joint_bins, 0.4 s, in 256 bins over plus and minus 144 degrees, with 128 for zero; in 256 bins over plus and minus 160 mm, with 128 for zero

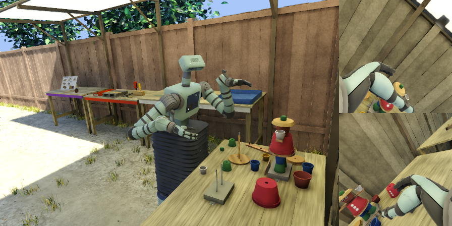R joints -30 38 50 141 83 -48 98, 361 -424 276, 74 64 -22, 62 -77 -17, 58, tips 13 6 106, 18 75 106, 3 78 105. L joints 65 1 -16 130 38 -117 147, 494 -30 471, 48 -87 -9, -87 -48 5, 81, tips 13 10 103, 18 -89 104, 3 -90 105. Torso joints 184. Base. Camera 922 -1418 728, -56 78 -28, 82 56 -8

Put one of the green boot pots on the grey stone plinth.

136 130 113 124 119 125 121 205 128 120 127 128 133 127 128 128 128 128 128 128 128 128 128 128 255 128 128 128 128 128 128 128 128 128 128 128 128 128
